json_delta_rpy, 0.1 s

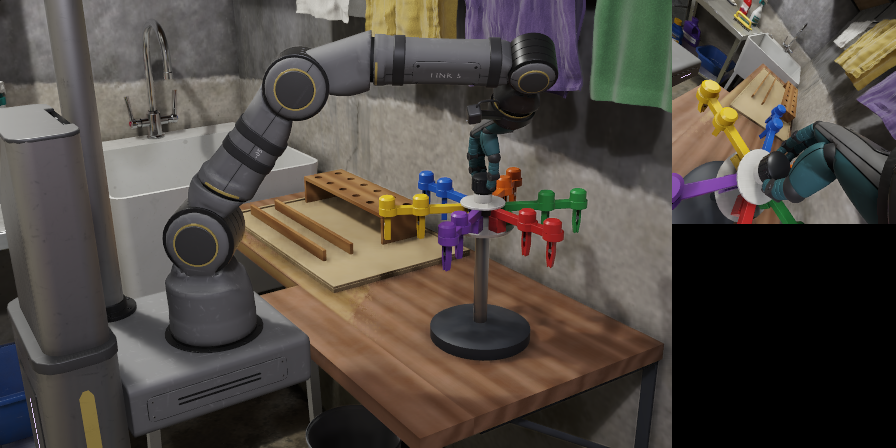R 457 -153 270, -1 1 -100, 29 96 0, 32, tips 13 16 104, 18 61 106, 3 61 105. Base. Camera -318 -1054 632, 46 82 -34, 86 -50 -3

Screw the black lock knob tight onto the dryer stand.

{"arm": {"rotation": {"roll": -0.2, "pitch": 0.1, "yaw": -10.3}, "grip": 0.18, "thumb": {"thumb_x": -0.1, "thumb_y": -1.7, "thumb_z": 0.0}, "index": {"index_x": 0.1, "index_y": 1.7, "index_z": -0.4}, "middle": {"middle_x": 0.0, "middle_y": -1.3, "middle_z": 0.0}}}
